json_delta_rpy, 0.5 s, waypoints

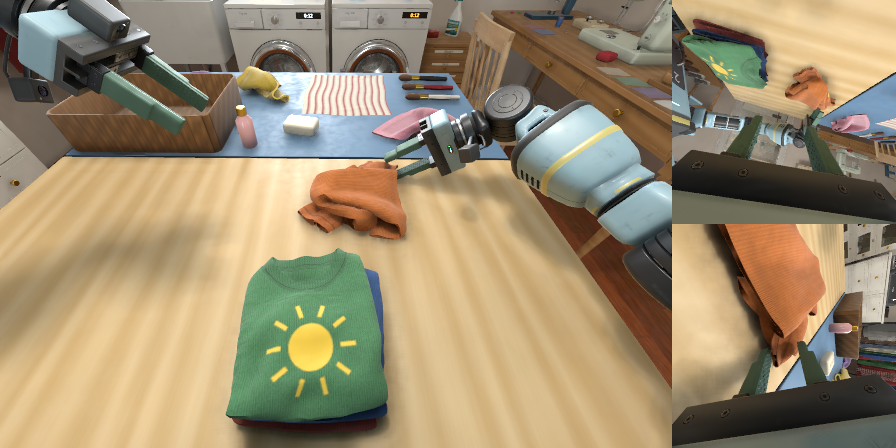R 699 -115 836, 8 82 -56, 3 56 83, 38. L 547 186 1023, -8 -76 -64, 100 -2 -9, 59. Base. Camera 232 1 1173, 67 1 -75, 2 -100 0

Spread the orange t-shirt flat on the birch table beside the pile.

{"right": {"position": {"x": 0.3, "y": 2.4, "z": 0.0}, "grip": 0.27}, "left": {"position": {"x": -0.1, "y": 0.0, "z": 0.4}}}
